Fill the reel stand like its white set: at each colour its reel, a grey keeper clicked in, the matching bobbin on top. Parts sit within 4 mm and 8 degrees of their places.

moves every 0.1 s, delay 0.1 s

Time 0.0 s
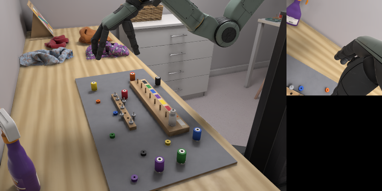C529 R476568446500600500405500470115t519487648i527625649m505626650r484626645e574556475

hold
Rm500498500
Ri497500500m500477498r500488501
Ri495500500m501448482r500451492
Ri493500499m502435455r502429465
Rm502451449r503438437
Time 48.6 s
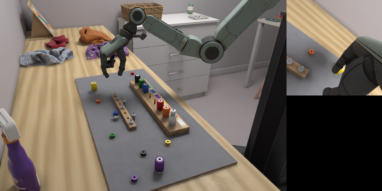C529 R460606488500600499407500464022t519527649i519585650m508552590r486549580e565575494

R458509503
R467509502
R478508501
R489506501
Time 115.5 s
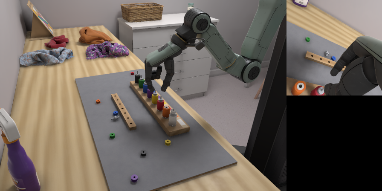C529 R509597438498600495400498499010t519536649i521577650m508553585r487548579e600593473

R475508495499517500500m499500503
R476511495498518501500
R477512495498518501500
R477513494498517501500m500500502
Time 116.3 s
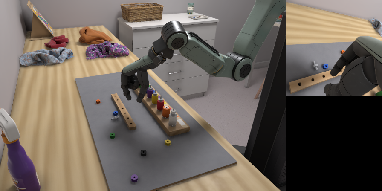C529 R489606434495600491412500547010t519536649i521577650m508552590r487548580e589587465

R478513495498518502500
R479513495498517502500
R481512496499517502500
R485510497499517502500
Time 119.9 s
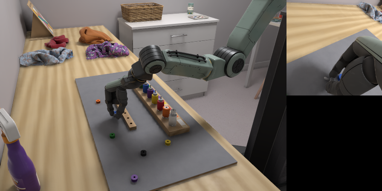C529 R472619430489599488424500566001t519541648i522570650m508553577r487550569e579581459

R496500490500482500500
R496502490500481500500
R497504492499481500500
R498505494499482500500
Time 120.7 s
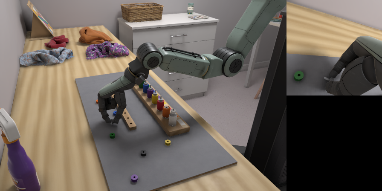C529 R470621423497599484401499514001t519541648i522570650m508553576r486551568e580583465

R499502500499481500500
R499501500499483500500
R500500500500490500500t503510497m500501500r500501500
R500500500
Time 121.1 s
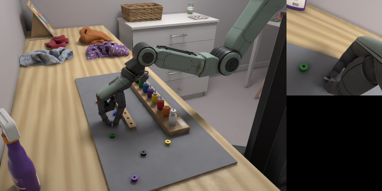C529 R470623423502598483401500486001t519541648i522570650m508553576r486551568e578583469

hold
R500500500499500500500
hold
R500500501
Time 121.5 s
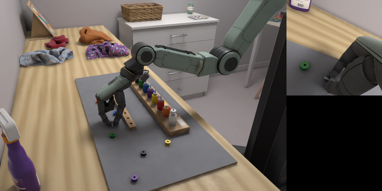C529 R470623423502598482401499483002t520541648i522570650m508554576r486552568e578583469

hold
hold
Rt501505499i500495499
Rt499500500i500499500
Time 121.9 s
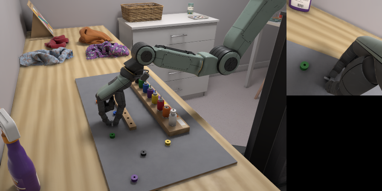C529 R470623423502598482401499483002t520541648i522570650m508554576r486552568e578583469

Rt500499500i500501500
hold
Rt501499500i500501500
Ri500501500
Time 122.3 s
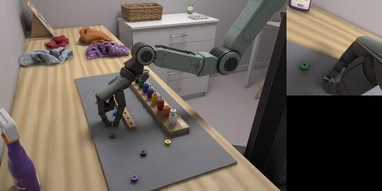C529 R470623423502598482401499483004t519540649i521572650m508554576r486552568e578583469

Rt500495500i499505500m500500501r500500501
Rt500494500i499506500m500501504r500498505
Rt499496500m500498508r500497508
Rt500498500m500498510r500497508
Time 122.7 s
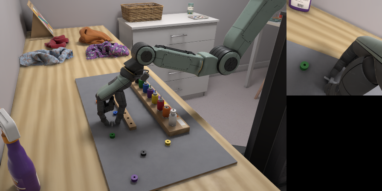C529 R470623423502598482401499483013t520534649i521577650m508554580r487550572e578583469

Rr500499506
Rm500501504r500500504
Rm500500503r500500503
hold
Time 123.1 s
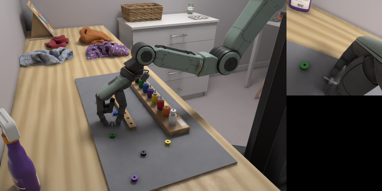C529 R470623423502598482401499483012t520534649i521578651m508553588r487548579e578583469

hold
R500494500m500500501
R500488500
R500484500
R501484500
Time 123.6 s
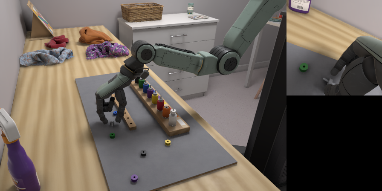C529 R470619423502598482401499483012t520534649i521578651m508552589r487548579e577582469

R500490500
hold
R500500500
hold
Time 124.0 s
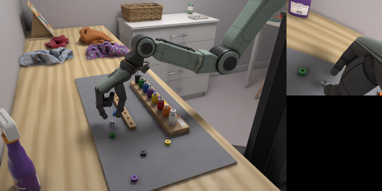C529 R470616423502598482401499483012t520534649i521578651m508552589r487548579e577582469

R500500500502500500500
R500500498508500501500
R501500496514501503500
R501500495517501503500
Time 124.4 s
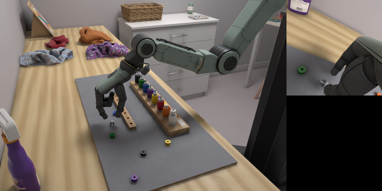C529 R470616423500600493401499484012t520534649i521578651m508552589r487548579e577581466

R501500496518501503500
R500500496518501503500
R500501496518501503500
R501501496518501503500
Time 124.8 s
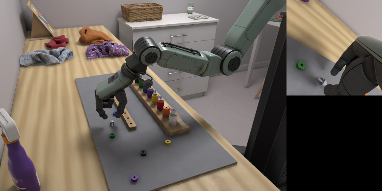C529 R470616422497598517401499485012t520534649i521578651m508552589r487548579e576579460

R501502496518502503500
R500501495518502503500
R501501495518501502500
R501502496518501502500
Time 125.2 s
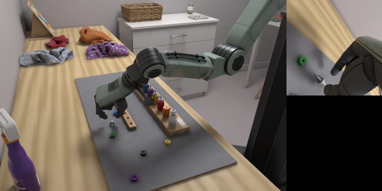C529 R470616422494588546401499488012t520534649i521578651m508552589r487548579e575574450

R500502497518501502500
R500502497518501503500
R500502497516501502500
R501501498510500501500
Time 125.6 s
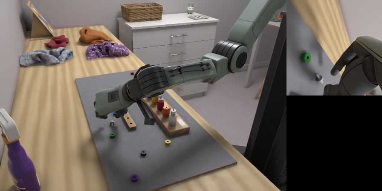C529 R470617421492573568401499490012t520534649i521578651m508552589r487548579e572568442

hold
hold
R500500500500500500500
hold
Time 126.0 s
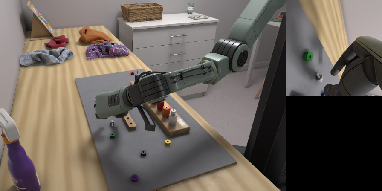C529 R470616421492571570401499489012t520534649i521578651m508552589r487548579e572567441

hold
R499503500
R500507501
R500510501
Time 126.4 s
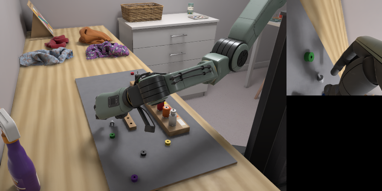C529 R470617421492571570401499489012t520534649i521578651m508552589r487548579e572567440

R500512500
R500510500
R500509500t500502500i500497500
R500506500t500505500i501493500
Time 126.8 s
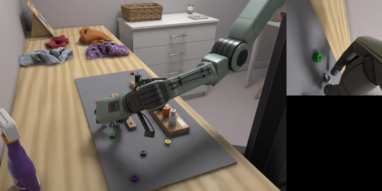C529 R470622421492571570401499489012t520534649i521578651m508552589r487548579e572567440

R500503500
Rt500504500i501493500
Rt500504500i501494499
Rt500504500
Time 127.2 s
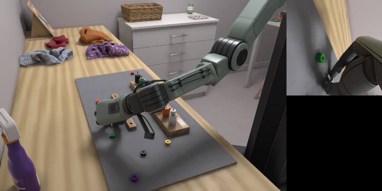C529 R470623421492571570401499489004t520539649i521572651m508552589r487548579e571566440

Rt499500500
Rt500504499i501493498m500500499r500500499
Rt501507498i502489497m500500496r500500497
Rt501510497i502487496r500500496
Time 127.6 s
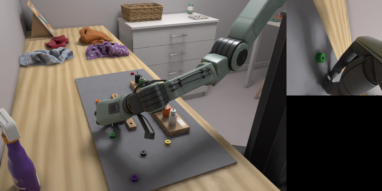C529 R470623421492571570401499489003t519540649i521570651m508552589r487548579e571566440

R501499500m500500496
R501496500499500500500t502511497m500500496r500500497
R500491502493500499500t501509497i501490497m500500496r500500497
R499486504487500498500t501505499i501495499m500500496r500500497
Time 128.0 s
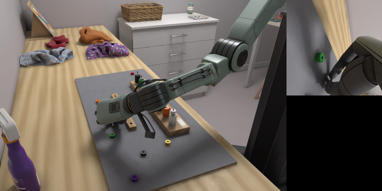C529 R470622421492574567401499489002t520540649i522569650m508553583r487548574e572568442

R498485511483500498500t501506498i501494498m500500496r500501497
R498486520481500498500t501507498i501493498r500501497
R498489527481500498500t501508498i501491498m500501497
R498492530481500497500t501510497i501491497r500501498
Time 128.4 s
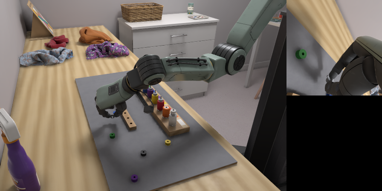C529 R470616428494589544401499489002t520540648i521569651m508553579r487549571e576577454

R498495531481500497500i502490496m500501498r500501498
R498496532481500498500t502511497i502489496
R498496532482500498500m500500499r500501498
R498496532482500497500m500500499r500501499
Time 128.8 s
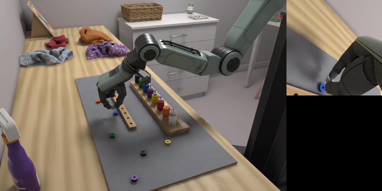C529 R469615439497598520401499489002t520540648i522569650m508554577r487550569e577581464

R498496532481500497500t501511497
R498497532481500497500
R497497532481500498500
R498498532481500498500
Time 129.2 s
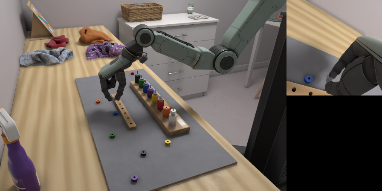C529 R468613453501599488401500488002t520540648i522569650m508554576r487551568e578584479

R498500531481500497500
R498501531481500497500
R498503530481500497500
R498506528481500498500
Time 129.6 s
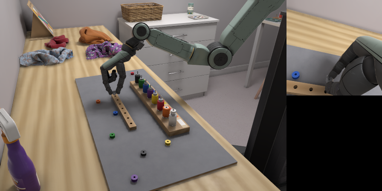C529 R468613464504593464401500488002t520540648i522569650m508554576r487551568e578584488

R498509523481500498500
R499511517481500497500
R499511511481500497500
R500509506481500498500
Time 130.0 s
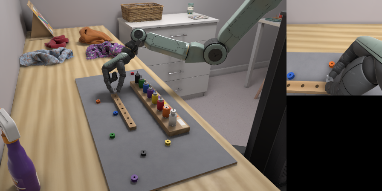C529 R468617472508576436401500488002t520540648i522569650m508554576r487551568e576583498

R500505503487501499500
R500502501495501499500
R500500500499500500500t502510497i501490497
Rt502507498i501494498
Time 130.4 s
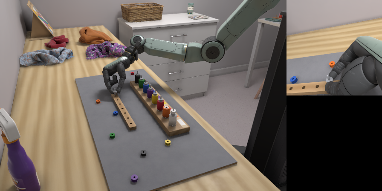C529 R468618473509568427401500488002t520540648i522569650m508554576r487551568e576582500

Rt502505499i501495499m500500501r500500501
Rm500499503r500499502
R501501499r500499503
R501503499m500499503
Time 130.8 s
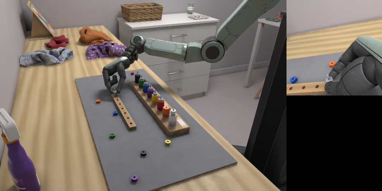C529 R468618473509568427401500488002t521540649i522569651m508553578r487550570e576582500

R500504499
R500505500
R500505500
R500505500m500500501r500500501
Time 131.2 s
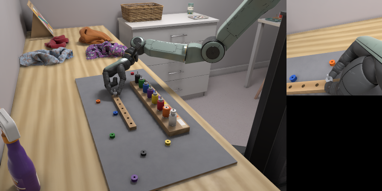C529 R468620473509568427401500488002t521540649i522569651m508553580r487550571e576582500

R500500500t500507498i501493498
R500499499m500501499r500500499
Rm500501498
Rm500501497r500501498
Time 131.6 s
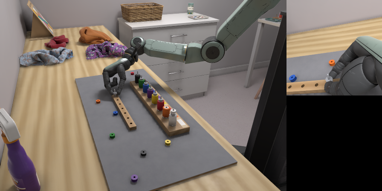C529 R468620473509568427401500488002t521540648i522569651m508553580r487550571e576582500

hold
hold
Rt499505499i500494498
R500500500m500499501r500499501
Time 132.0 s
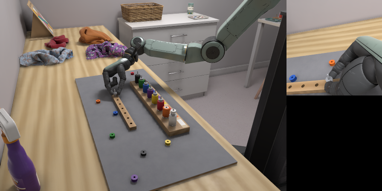C529 R468620473509568427401500488002t521540648i522569651m508554578r487551570e576582500

R499499501t500507499i501493498
R499500501t500506498i501495498m500500501
R500502501m500500501
R500503500m500500501
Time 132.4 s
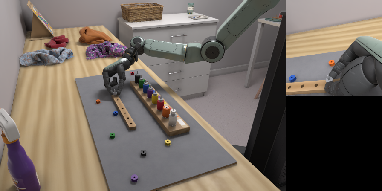C529 R467620473509568427401500488002t520540648i522569650m508553579r487550570e575582500

R500503500m500500501r500500501
R500503500m500500501
R500504500
hold
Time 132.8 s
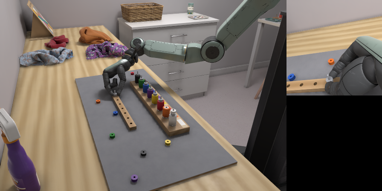C529 R467621473509568427401500488002t520540648i522569650m508553580r487550571e575582500

Rt500506499i501494499
Rt500508498i501493498m500500499r500500499
Ri501492498m500500498r500501498
Rt500507498i501493498
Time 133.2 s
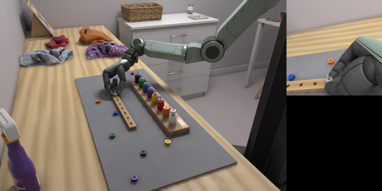C529 R467621473508568427401500488002t521540648i522569651m508553580r487550571e575582500

Rt500503499i500498499m499500500r500500501
R500500500t500499500i500501500m500500502
hold
Rt500499500i500501500
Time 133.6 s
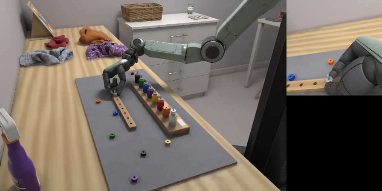C529 R467621473509568427401500488004t521539648i522570651m508553580r487551571e575582500

Rt500499500i500501500
Rt500497500i500503500
Rt500493500i499509500m500500502r500499502
Rt499492500i498510499r500498505
